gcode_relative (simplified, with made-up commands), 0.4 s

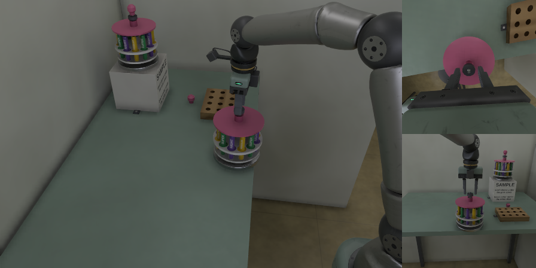R 409 -372 189, 2 -1 -100, -11 -99 0, 42. Base. Camera 378 486 767, 13 -77 -62, -99 -15 -2

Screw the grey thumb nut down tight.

G91 G1 X0.0 Y-0.3 Z-8.2 A0.2 B0.7 C0.9 S41.7
